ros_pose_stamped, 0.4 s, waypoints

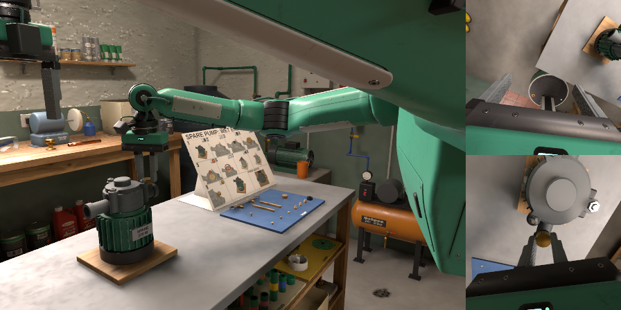R 730 -201 1022, 1 1 -100, 99 17 1, 25. L 658 194 1224, 0 0 -100, 0 -100 0, 110. Base. Camera 229 518 1265, 33 -92 -21, -94 -34 -1
right_pose: {position: {x: 0.7304, y: -0.2009, z: 1.0224}, orientation: {x: 0.644, y: 0.765, z: 0.004, w: 0.001}}
right_gripper: {position: 0.0252}
left_pose: {position: {x: 0.6578, y: 0.1936, z: 1.2242}, orientation: {x: -1.000, y: 0.000, z: 0.001, w: 0.000}}
left_gripper: {position: 0.1100}
base: {forward: 0.0000, left: 0.0000, turn_left: 0.000}

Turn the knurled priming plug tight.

right_pose: {position: {x: 0.7298, y: -0.2012, z: 1.0225}, orientation: {x: 0.766, y: 0.642, z: 0.004, w: 0.002}}
right_gripper: {position: 0.0153}
left_pose: {position: {x: 0.6575, y: 0.1935, z: 1.2245}, orientation: {x: -1.000, y: 0.000, z: 0.001, w: 0.001}}
base: {forward: 0.0000, left: -0.0001, turn_left: 0.000}
